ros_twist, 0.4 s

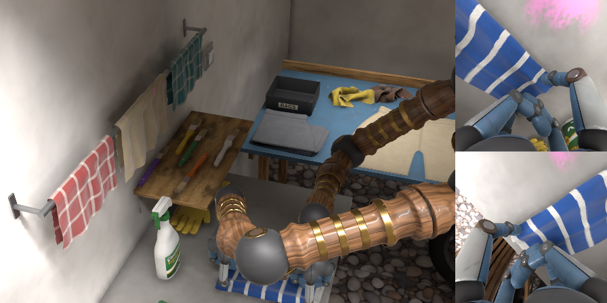R 418 136 938, 0 0 -100, 22 -98 0, 56, tips 0 -40 176, -27 0 110, 0 35 181, 15 0 140. L 647 136 939, 0 0 -100, -5 100 0, 54, tips 0 39 176, -27 0 110, 0 -34 179, 12 0 140. Base. Camera 279 1205 2206, 27 -76 -59, -95 -32 -1

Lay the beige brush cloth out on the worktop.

right_twist: {linear: {x: -0.001, y: -0.002, z: 0.003}, angular: {x: 0.00, y: 0.00, z: 0.00}}
right_gripper: {position: 0.054}
right_thumb: {thumb_x: 0.000, thumb_y: 0.002, thumb_z: 0.002}
right_index: {index_x: 0.000, index_y: 0.000, index_z: 0.000}
right_middle: {middle_x: 0.000, middle_y: -0.003, middle_z: -0.005}
right_ring: {ring_x: 0.000, ring_y: 0.000, ring_z: 0.000}
left_twist: {linear: {x: 0.000, y: 0.002, z: 0.003}, angular: {x: 0.00, y: 0.00, z: 0.00}}
left_gripper: {position: 0.055}
left_thumb: {thumb_x: 0.000, thumb_y: 0.000, thumb_z: 0.000}
left_index: {index_x: 0.000, index_y: 0.000, index_z: 0.000}
left_middle: {middle_x: 0.000, middle_y: 0.000, middle_z: 0.000}
left_ring: {ring_x: 0.000, ring_y: 0.000, ring_z: 0.000}
cmd_vel: {linear: {x: 0.000, y: 0.000}, angular: {z: 0.000}}
